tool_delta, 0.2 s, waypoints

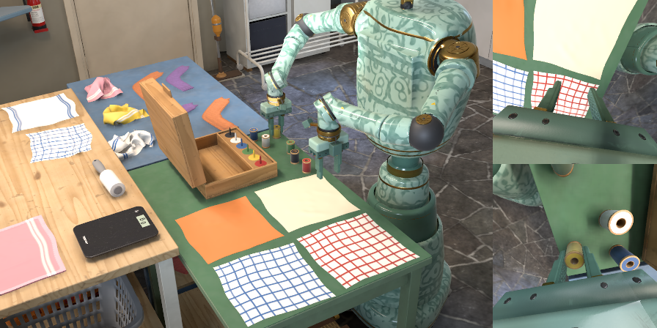R 52 1138 2089, -3 100 -1, -89 -3 -46, 29. L 191 998 1563, 1 100 0, 88 -1 47, 51. Base. Camera 1966, -3 52 85, 100 5 0

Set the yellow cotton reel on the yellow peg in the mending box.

R500500500501501501492 L498500499500500500500 B500500500
